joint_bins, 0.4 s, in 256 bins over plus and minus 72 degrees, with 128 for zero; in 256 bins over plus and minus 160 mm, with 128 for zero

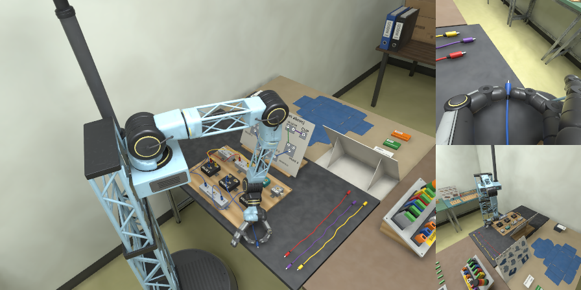R joints 1 90 4 106 -84 51 -79, 404 -175 14, -26 -73 -64, -97 22 14, 5, tips 0 -16 158, 30 114 166, 0 13 161, -30 114 165. Torso joints 845. Camera 100 -960 1393, 17 74 -66, 94 -32 -11

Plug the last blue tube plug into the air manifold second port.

139 112 133 142 127 117 120 0 128 126 129 128 120 133 128 130 130 128 120 133 128
